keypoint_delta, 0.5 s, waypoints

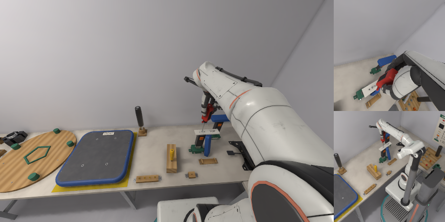R 247 417 522, 0 100 -1, 79 1 61, 35, tips 23 38 176, 33 95 178, 8 94 177, -15 61 80, -31 60 72. Base. Camera 1566, 0 62 79, 100 0 0

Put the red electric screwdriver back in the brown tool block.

R491478498512500511489500491t502542485i497477492m500481492r500501500l501500500 B500500500
